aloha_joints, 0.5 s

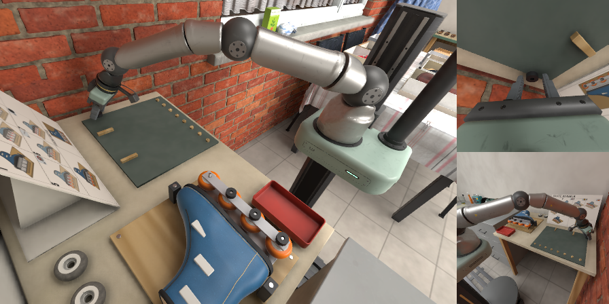R joints 47 74 -10 42 14 37 -6, 559 -636 27, 29 -37 -88, 78 63 0, 39. Torso joints 524. Base. Camera 761 102 526, -59 -43 -69, -69 71 14
[0.820, 1.289, -0.183, 0.736, 0.241, 0.641, -0.098, 0.36, 0.524, 0.000, 0.000, 0.000]

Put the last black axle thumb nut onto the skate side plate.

[0.822, 1.294, -0.183, 0.732, 0.241, 0.639, -0.099, 0.00, 0.524, 0.000, 0.000, 0.000]
